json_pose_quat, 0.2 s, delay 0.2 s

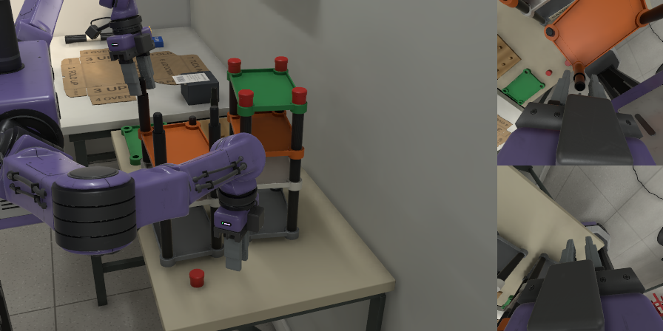R 400 -300 151, 0 0 -100, -64 -77 0, 22. L 313 115 341, 14 -16 -98, -75 -67 0, 38. Base. Camera 137 -1114 821, 29 83 -49, 95 -32 1
{"right": {"position": [0.400, -0.300, 0.151], "rotation": [0.001, 0.940, -0.342, 0.000], "gripper": 0.022}, "left": {"position": [0.313, 0.115, 0.341], "rotation": [0.043, 0.908, -0.406, 0.096], "gripper": 0.038}, "base": [0.000, 0.000, 0.000]}

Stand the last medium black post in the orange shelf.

{"right": {"position": [0.401, -0.300, 0.151]}, "left": {"position": [0.314, 0.115, 0.352], "rotation": [0.044, 0.908, -0.406, 0.094]}}
